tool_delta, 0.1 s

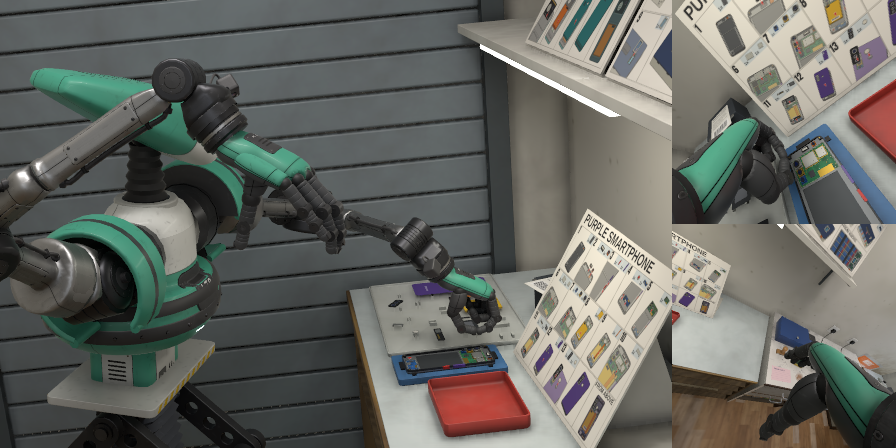R -88 349 1201, 0 100 0, 97 0 -25, 96, tips 15 -12 123, 21 106 124, 4 106 125, -13 107 122, -28 104 102. L 194 754 1851, 1 100 0, -100 1 -8, 0, tips 18 -40 107, 19 -52 109, 6 -43 74, -10 -40 66, -21 -39 60. Base. Camera 1650, -2 27 96, 100 9 0

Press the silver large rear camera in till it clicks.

R500500500 L500500500500500502500t500500499i500502499m500500500r500500500l500500500
